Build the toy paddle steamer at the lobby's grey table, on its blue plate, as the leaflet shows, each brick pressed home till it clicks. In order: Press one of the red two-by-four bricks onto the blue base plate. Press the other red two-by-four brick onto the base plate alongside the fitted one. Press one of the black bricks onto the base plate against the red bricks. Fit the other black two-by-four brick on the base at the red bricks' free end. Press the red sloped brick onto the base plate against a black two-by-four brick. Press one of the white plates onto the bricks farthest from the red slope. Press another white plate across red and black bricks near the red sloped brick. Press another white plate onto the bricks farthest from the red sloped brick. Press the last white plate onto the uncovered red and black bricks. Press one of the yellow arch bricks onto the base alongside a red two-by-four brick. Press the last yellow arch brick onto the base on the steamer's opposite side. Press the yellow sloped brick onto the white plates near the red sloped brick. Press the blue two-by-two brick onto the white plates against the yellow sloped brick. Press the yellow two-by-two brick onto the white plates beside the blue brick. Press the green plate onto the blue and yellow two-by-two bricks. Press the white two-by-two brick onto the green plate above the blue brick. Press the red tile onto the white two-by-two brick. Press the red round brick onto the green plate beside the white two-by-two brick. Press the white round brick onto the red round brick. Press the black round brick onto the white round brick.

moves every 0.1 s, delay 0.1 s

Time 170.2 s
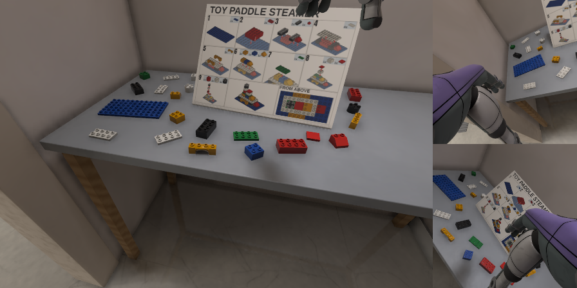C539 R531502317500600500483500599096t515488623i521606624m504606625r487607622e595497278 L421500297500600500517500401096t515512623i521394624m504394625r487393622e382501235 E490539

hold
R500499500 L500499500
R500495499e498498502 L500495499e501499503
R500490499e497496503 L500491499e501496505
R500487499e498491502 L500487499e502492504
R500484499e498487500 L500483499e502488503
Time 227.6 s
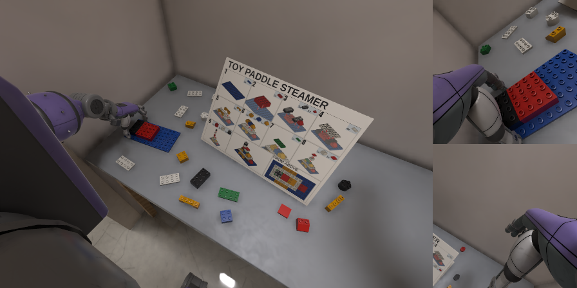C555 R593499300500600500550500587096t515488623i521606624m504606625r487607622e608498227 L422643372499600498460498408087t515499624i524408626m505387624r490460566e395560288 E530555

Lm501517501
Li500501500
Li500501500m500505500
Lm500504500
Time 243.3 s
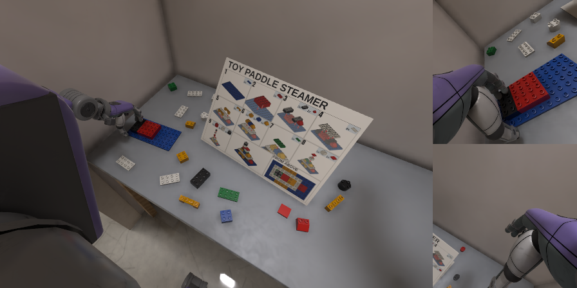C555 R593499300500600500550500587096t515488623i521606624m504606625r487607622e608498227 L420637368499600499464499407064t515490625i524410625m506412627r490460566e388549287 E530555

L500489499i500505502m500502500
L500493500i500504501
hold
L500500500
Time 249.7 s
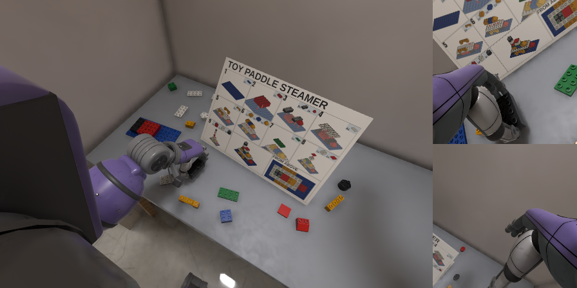C555 R593499300500600500550500587096t515488623i521606624m504606625r487607622e608498227 L480636325500600500438500422057t515489624i524417625m506417625r490458557e416592251 E530555

L461493542500491500500
L459494544500491501500
L460495543500491501500
L460496543500491500500
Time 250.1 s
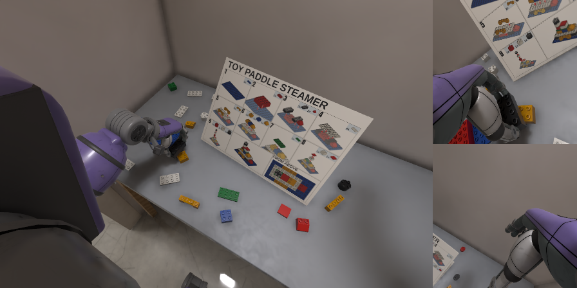C555 R593499300500600500550500587096t515488623i521606624m504606625r487607622e608499227 L462632345500600500449500414057t515489624i524417625m507417625r490458556e411588261 E530555

L466501537500493500500
L471505531501495500500
L482510519501497501500
L492512509
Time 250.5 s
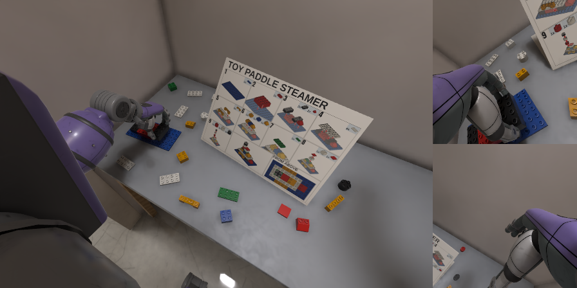C555 R593499300500600500550500587096t515488623i521606624m504606625r487607622e608499227 L447632362500600499458499409057t515489624i524417625m507417625r490458556e409584271 E530555

L498508503
L500503500500499500500
hold
hold
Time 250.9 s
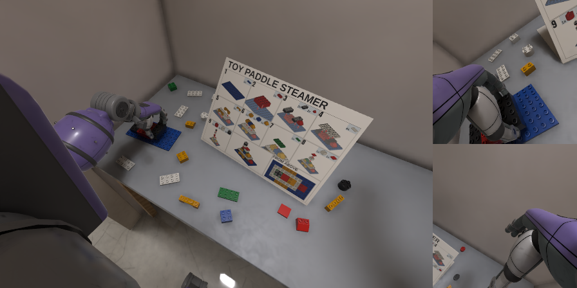C555 R593499300500600500550500587096t515488623i521606624m504606625r487607622e608498227 L444635364499600500460499408057t515489624i524417625m507417625r490458556e410585272 E530555

L501501502501500500500
L502503505502500501500
L501506504
L500508502
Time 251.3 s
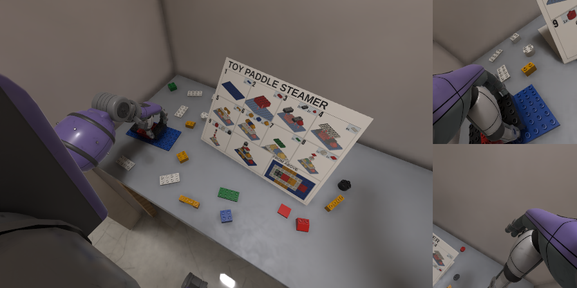C555 R593499300500600500550500587096t515488623i521606624m504606625r487607622e608499227 L445636365499600501460500408057t515489624i524417625m507417625r490458556e410585273 E530555

L499510500
L499510500
L499507500
L499504500
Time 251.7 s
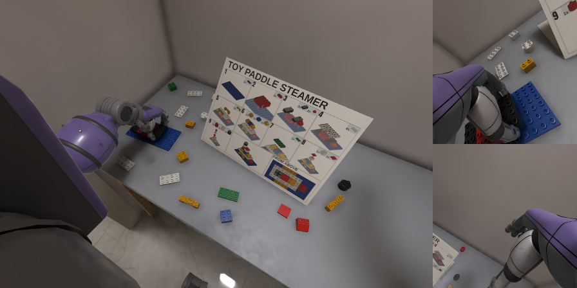C555 R593499300500600500550500587096t515488623i521606624m504606625r487607622e608498227 L445640366499600501460501408057t515489624i524417625m507417625r490458556e412586273 E530555

L500503500
L500503500
L500504500
L500507500
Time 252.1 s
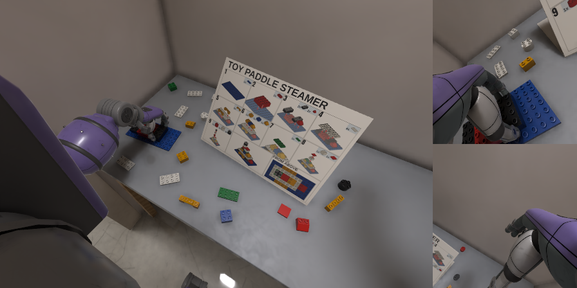C555 R593499300500600500550500587096t515488623i521606624m504606625r487607622e608499227 L444641366499600502460501408057t515489624i524417625m507417625r490458556e412586273 E530555

L499509499499500500500
L499512498
L499515498498500501500
L499516497
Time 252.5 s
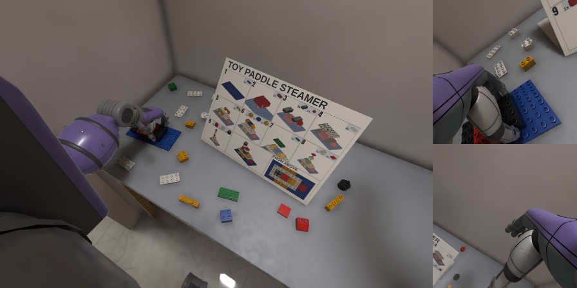C555 R593499300500600500550500587096t515488623i521606624m504606625r487607622e608499227 L444641366499600502460501408057t515490624i523418625m507418625r490458556e412586274 E530555

L498515497498500501500
hold
hold
L499507498t501480498i499509500m500509499e504503499
